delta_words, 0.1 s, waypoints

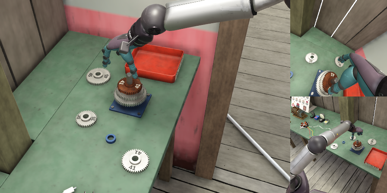R -83 674 807, -1 100 1, -83 -2 55, 94, tips 15 -8 124, 24 101 126, 6 101 125, -10 40 66, -21 39 59. Camera 841, -1 70 71, 100 1 0

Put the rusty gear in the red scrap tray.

R right 24 down 25 away 12 cw 2 close 1t500500500i500500500m500500500r500501500l500500500
